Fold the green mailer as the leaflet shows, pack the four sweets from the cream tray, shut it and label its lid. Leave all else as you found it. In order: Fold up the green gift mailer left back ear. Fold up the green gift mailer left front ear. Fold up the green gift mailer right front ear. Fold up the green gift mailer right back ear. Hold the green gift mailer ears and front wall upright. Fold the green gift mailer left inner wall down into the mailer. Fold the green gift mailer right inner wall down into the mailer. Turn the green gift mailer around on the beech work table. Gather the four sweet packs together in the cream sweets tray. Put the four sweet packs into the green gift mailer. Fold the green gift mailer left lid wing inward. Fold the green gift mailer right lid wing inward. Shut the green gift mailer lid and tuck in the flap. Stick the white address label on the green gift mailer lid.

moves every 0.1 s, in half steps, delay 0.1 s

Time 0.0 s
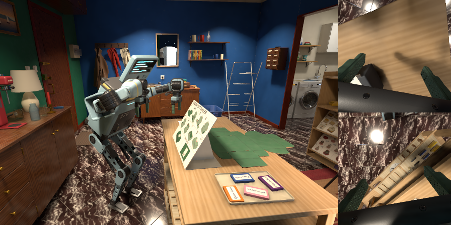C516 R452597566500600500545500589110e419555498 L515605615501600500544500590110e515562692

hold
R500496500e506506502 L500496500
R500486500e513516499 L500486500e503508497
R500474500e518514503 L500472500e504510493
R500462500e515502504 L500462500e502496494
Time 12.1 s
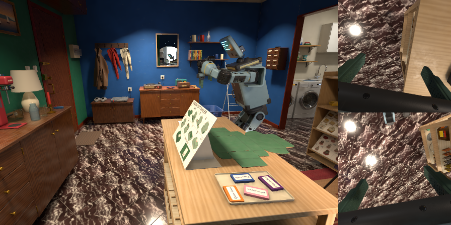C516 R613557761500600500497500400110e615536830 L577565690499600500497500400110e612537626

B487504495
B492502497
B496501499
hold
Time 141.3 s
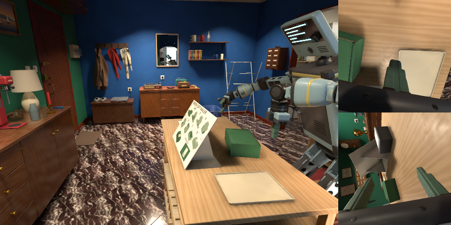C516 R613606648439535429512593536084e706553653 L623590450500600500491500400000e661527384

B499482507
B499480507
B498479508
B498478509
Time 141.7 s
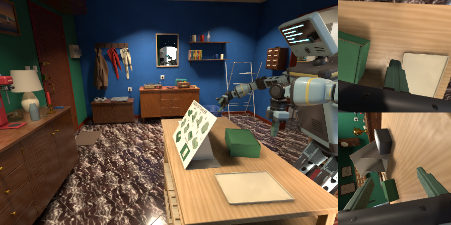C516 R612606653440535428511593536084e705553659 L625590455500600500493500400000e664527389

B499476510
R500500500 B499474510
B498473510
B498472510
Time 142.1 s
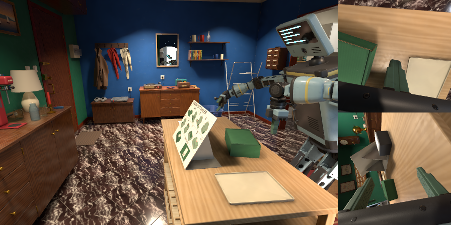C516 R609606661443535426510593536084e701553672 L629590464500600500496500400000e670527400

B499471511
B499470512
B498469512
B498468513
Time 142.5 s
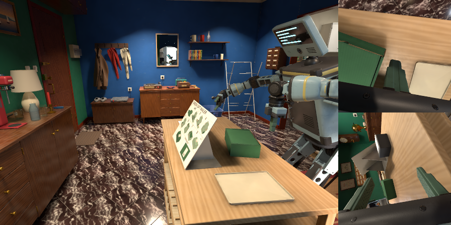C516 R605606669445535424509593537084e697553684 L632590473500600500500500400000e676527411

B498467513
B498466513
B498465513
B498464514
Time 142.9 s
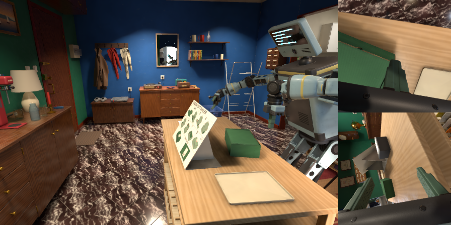C516 R602606678448535422508593537084e694553694 L636590483500600500503500400000e681527420

B498463514
B498463514
B498462515
B498461515
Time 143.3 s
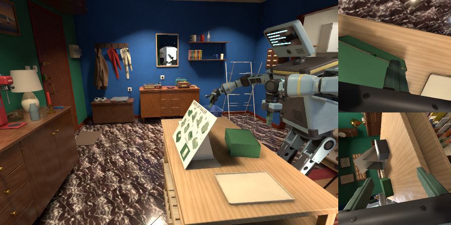C516 R597606688451535420506593537084e688553708 L639590495500600500507500400000e687527434

B498461515
B498461515
B498461515
B498460515
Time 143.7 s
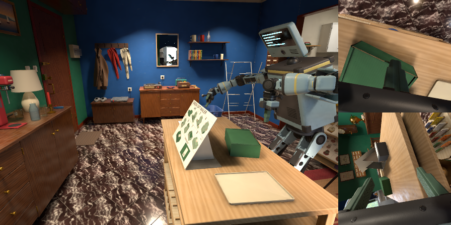C516 R590606700456535418504593537084e679553727 L642590509500600500513500401000e694527454

B498460516
B497460516
B497459516
B498459515
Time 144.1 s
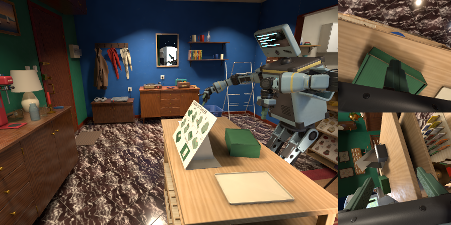C516 R584606710459535416502593538084e673553738 L645590521500600500517500401000e698527466

B498460515
B498460515
B498460516
B498460516
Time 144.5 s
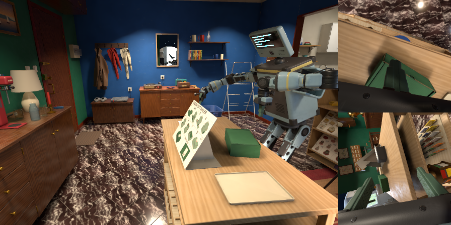C516 R577606722464535414500593538084e663553757 L647590537500600500522500402000e703527486

B498461515
B498461515
B498462515
B498462514
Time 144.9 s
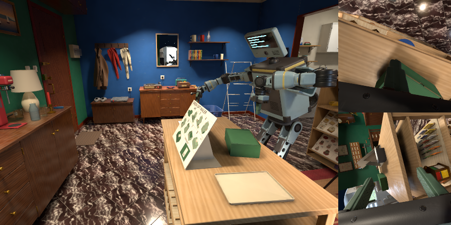C516 R569606731468535412499593538084e653553770 L648590550500600500527500404000e707527502

B498463514
B498463514
B498464514
B498465514
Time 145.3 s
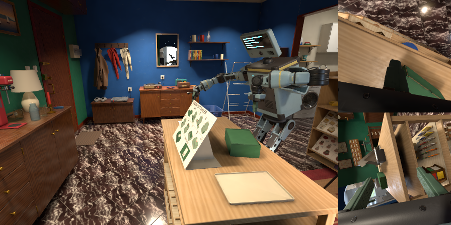C516 R562606741472535411497593537084e644553783 L648590563500600500531500405000e709527517

B498465513
B498466513
B498468513
B498469512
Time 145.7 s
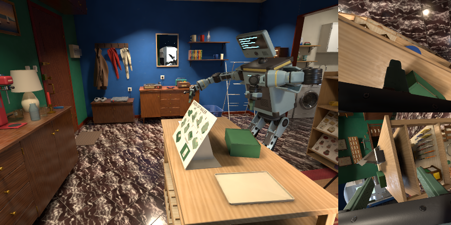C516 R554606749476535410495593537084e635553794 L648590574500600500535500406000e711527531

B498470511
B498471511
B498472511
B499473511
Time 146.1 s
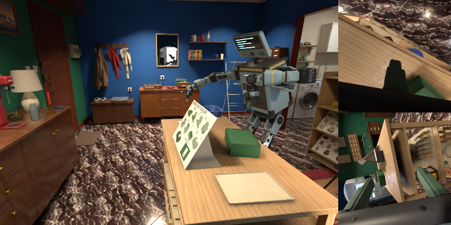C516 R548606755479535409494593537084e627553804 L648590585500600500538500408000e712527544

B499474510
B499476509
B498477509
B498478508
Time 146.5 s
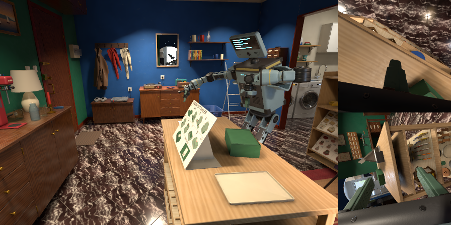C516 R543606760481535408493593537084e622553810 L647590592500600500541500409000e713527551

B499480508
B499482507
B499483506
B499484506
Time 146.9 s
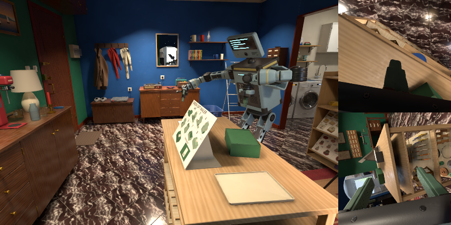C516 R538606765484535408492593537084e616553816 L647590599500600500543500410000e713527560

B499486506
B499488505
B499489504
B500491503
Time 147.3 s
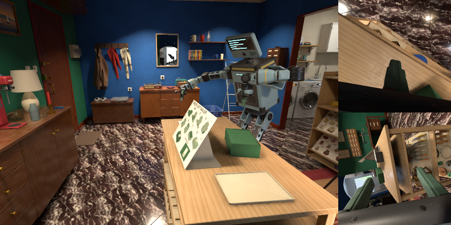C516 R534606768485535408492593537084e611553821 L646590604500600500544500410000e713527567

B500492503
B500494502
B499496502
B499497501
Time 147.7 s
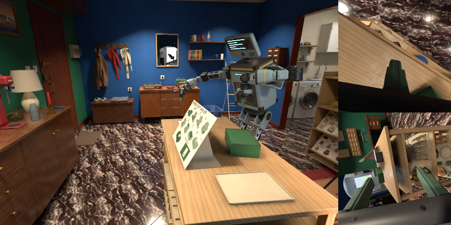C516 R533606769486535407491593536084e609553823 L646590607500600500545500411000e713527570

hold
B501499502
B501497506
B501494509
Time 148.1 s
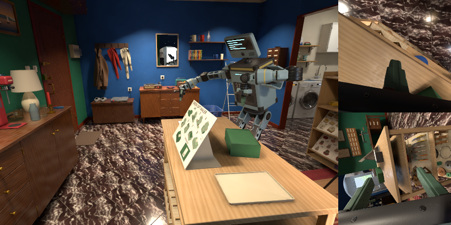C516 R532606769486535407491593536084e608553823 L646590607500600500546500411000e714527571

B500491513
B500489517
B501486521
B502484524
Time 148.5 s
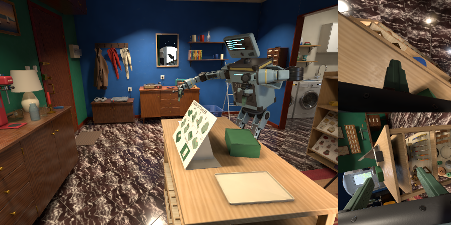C516 R528606765491535407489593536084e600553822 L649590608500600500550500413000e719527575

B502482527
B502480530
B502477534
B502475537
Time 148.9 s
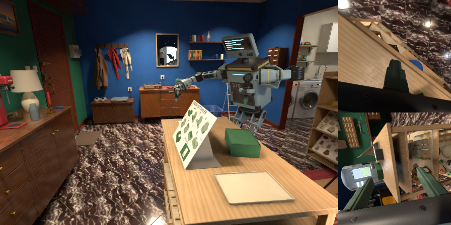C516 R520606757498535406487593535084e590553820 L653590610500600500556500417000e724527582

B503474540
B503472543
B503470545
B504469548
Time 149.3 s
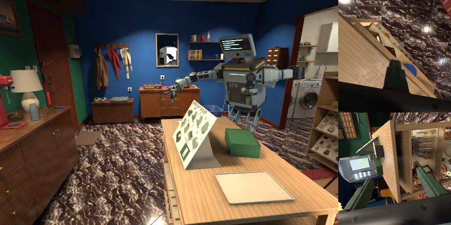C516 R510606744509535407482593533084e571553815 L659590614500600500566500425000e734527595

B504467550
B504466552
B504465554
B505464555
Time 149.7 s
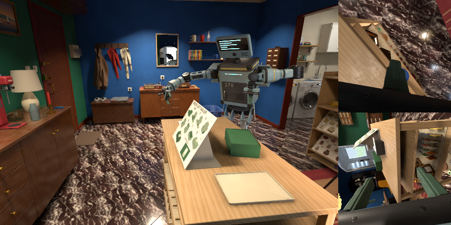C516 R498606723525535410477593530084e543553801 L667590621500600500578500437000e745527617

B505463556
B504462558
B504461559
B505461559
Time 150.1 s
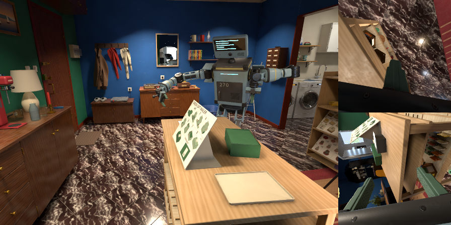C516 R489606700541535416472593525084e520553785 L674590630500600500588500452000e752527640

B505461559
B505461560
B505461560
B505461559
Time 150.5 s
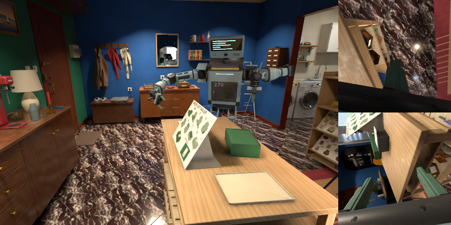C516 R485606674556535425468593520084e499553764 L680590640500600500595500469000e754527664

B505461558
B505462558
B504463557
B504464556
